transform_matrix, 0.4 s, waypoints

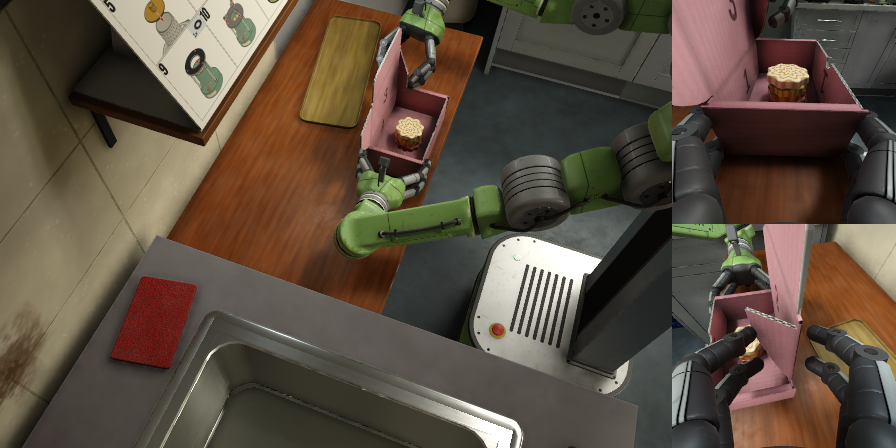R 560 -33 936, 14 83 -53, 99 -17 0, 49, tips 18 -34 147, 18 30 146, -18 30 146, -18 -30 146. L 507 123 849, 2 -95 -31, -100 -2 0, 114, tips 19 66 147, 18 -64 147, -18 -65 148, -18 65 148. Base. Camera 342 874 1831, 19 -49 -85, -93 -37 0
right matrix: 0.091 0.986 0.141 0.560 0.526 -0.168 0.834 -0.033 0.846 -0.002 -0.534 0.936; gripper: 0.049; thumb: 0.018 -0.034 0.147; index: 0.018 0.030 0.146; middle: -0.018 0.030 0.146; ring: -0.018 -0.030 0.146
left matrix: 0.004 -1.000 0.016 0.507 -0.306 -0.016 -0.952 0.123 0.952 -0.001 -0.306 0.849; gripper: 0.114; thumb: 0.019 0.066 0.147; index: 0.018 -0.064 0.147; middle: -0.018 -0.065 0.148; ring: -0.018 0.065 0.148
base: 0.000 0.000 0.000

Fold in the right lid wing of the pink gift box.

right matrix: 0.092 0.985 0.144 0.560 0.525 -0.171 0.834 -0.033 0.846 -0.001 -0.533 0.936; gripper: 0.044; thumb: 0.018 -0.030 0.147; index: 0.018 0.031 0.146; middle: -0.018 0.031 0.146; ring: -0.018 -0.031 0.146
left matrix: 0.003 -1.000 0.010 0.507 -0.307 -0.011 -0.952 0.122 0.952 0.000 -0.307 0.849; gripper: 0.099; thumb: 0.019 0.041 0.151; index: 0.017 -0.018 0.148; middle: -0.019 -0.026 0.149; ring: -0.019 0.026 0.150
